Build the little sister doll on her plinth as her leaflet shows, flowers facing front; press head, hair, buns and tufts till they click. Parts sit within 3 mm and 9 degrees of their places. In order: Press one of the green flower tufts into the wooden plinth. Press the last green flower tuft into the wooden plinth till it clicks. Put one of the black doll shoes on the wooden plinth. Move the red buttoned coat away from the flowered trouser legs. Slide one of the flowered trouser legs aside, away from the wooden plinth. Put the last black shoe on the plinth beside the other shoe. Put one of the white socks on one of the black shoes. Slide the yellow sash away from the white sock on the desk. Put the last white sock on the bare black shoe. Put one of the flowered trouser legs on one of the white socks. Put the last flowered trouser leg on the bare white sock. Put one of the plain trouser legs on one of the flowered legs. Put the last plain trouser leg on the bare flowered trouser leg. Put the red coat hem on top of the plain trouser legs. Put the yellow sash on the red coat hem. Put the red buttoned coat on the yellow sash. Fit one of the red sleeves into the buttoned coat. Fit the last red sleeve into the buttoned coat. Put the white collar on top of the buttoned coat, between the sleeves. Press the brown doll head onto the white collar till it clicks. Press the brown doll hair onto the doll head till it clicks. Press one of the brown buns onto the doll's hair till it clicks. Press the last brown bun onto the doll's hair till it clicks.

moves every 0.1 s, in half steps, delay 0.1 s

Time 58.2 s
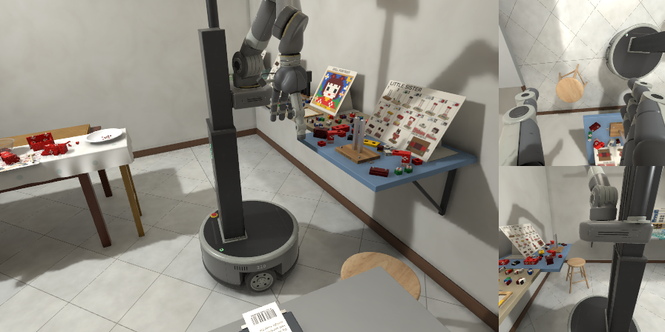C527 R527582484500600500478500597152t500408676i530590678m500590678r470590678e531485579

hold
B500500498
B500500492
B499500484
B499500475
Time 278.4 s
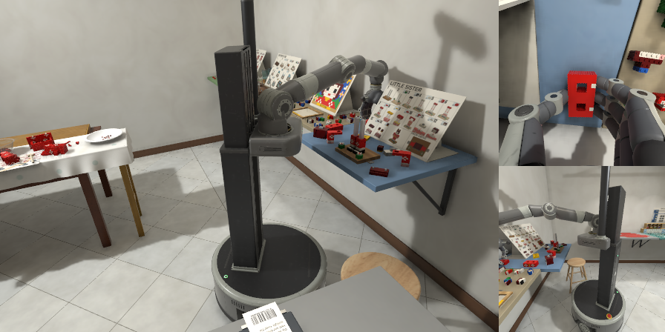C527 R667654683500600500456500590042t500465676i530530678m500531678r470531678e599568613

R494452499500498500500
R484428501500492500500
R457414506499478502500e486430482
R430414506499464502500e481410471
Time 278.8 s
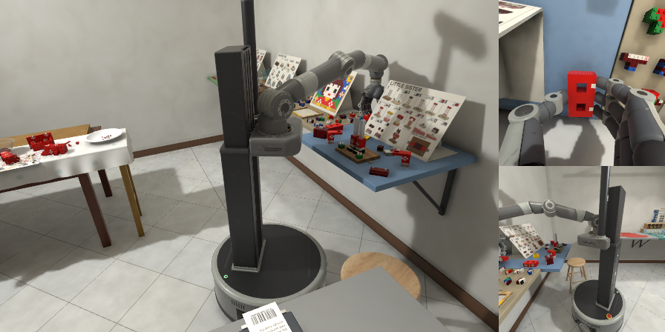C527 R666645683500600501453500589042t500465676i530530678m500531678r470531678e598562612

R423424489499460502500e477400455
R428434465499464502500e479402443
R443446439499468502500
R453456419501470503500
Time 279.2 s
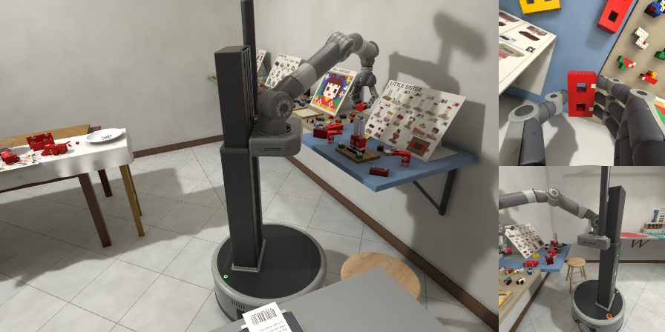C527 R651628681500600500431500573042t500465676i530530678m500531678r470531678e593540602

R457462401501472503500
R462464388501474503500
R467468381499476502500
R471472379498476504500
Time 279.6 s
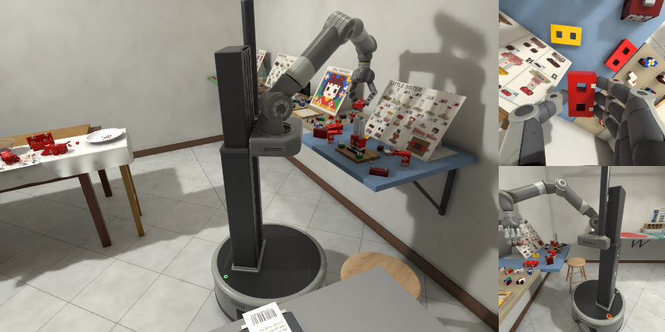C527 R641619660500600501417499556042t500465676i530530678m500531678r470531678e586521582

R473474379500476504500
R473472379501476503500
R468472379499474502500
R467472381499470502500
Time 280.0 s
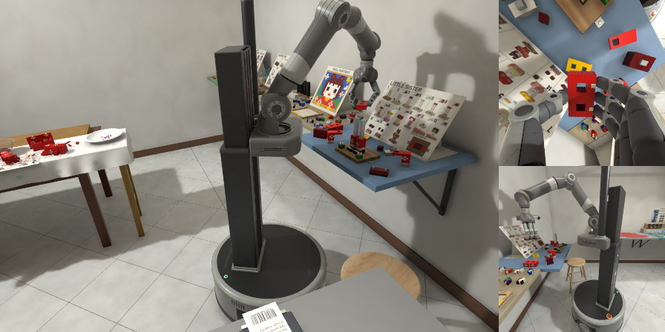C527 R635613634499600502408499540042t500465676i530530678m500531678r470531678e574507564

R466472383499468502500
R465472389499468502500
R475482425497476501500
R488492465497486501500
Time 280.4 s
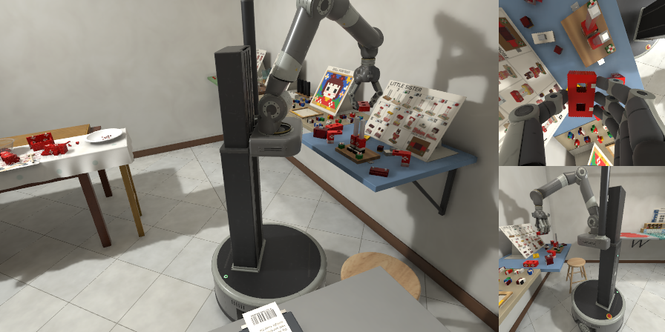C527 R627607609500600502401499517042t500465676i530530678m500531678r470531678e554498555

R496496485499492502500
R495494484499494502500
R493494483500494500500
R494496486500494500500
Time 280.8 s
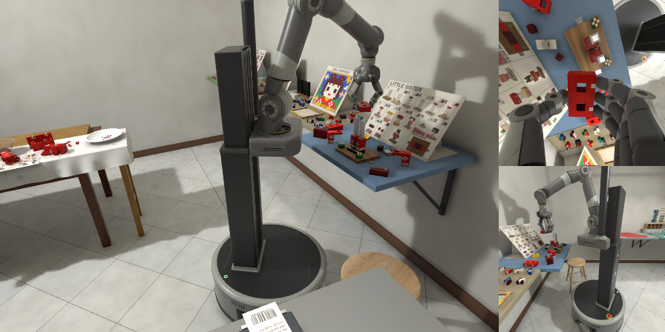C527 R625606603499600501400499509042t500465676i530530678m500531678r470531678e549496554

R495496484499494502500
R495496484499494502500
R495494484498492499500
R494494486498492499500
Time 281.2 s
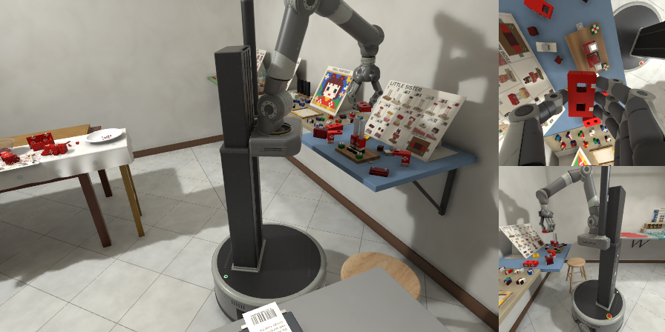C527 R623605599499600501400499504042t500465676i530530678m500531678r470531678e546495555

R492494485500494500500
R493498483500494500500e491498487
R495498484500494500500e500500469
R494496481500492500500e502502459
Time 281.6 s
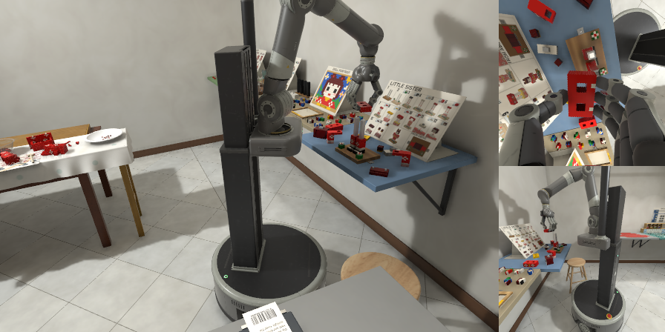C527 R622604596499600500400499498042t500465676i530530678m500531678r470531678e542494554

R490496479500490500500e502506450
R489496477500488500500e503508444
R488496474500488500500e503510439
R488496474500488500500e503514439
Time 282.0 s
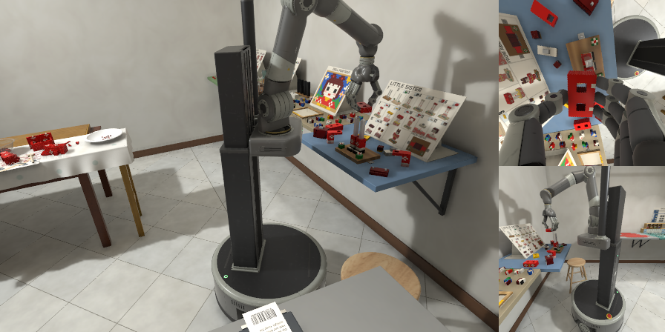C527 R620603592500600500400500491042t500465676i530530678m500531678r470531678e543495544

R488496474500488500500e504518437
R486498473499486502500e509520433
R487498471499486502500e511524432
R492510480500492500500e518526442
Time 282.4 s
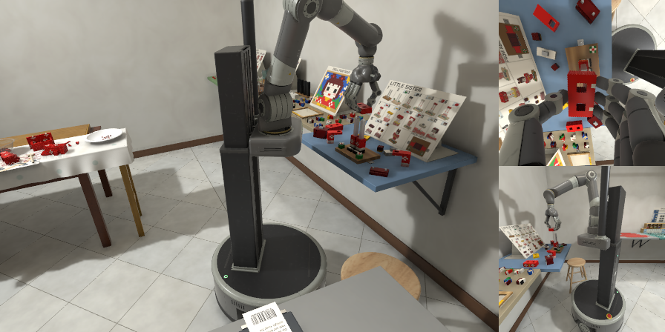C527 R617603586500600500402500481042t500465676i530530678m500531678r470531678e543499530

R497528492e528526456
R500528500e528518476
R499514502e512508493
Re503502499
